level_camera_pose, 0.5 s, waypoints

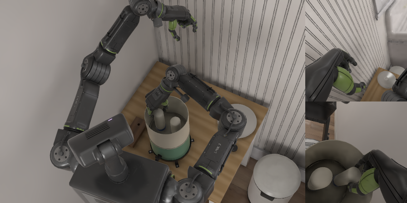R -127 1459 798, -1 100 0, -88 -1 -47, 27, tips 15 17 124, 15 76 126, 6 44 74, -10 40 66, -21 39 60. L 5 1122 935, 24 96 -14, -91 17 -38, 33, tips 15 -14 124, 15 -80 126, 6 -43 74, -10 -40 66, -21 -39 60. Base. Camera 1771, -9 86 50, 99 10 0
R468865450499600500412499453027t500500500i500500500m500500500r500500500l500500500 L501780484524596486409517462033t500500500i500500500m500500500r500500500l500500500 B500500500

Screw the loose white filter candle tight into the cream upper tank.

R468865449500600500400500492009t501510499i501488498r500500499l500500499 L501780484523596486409516462033m500500499r500500499
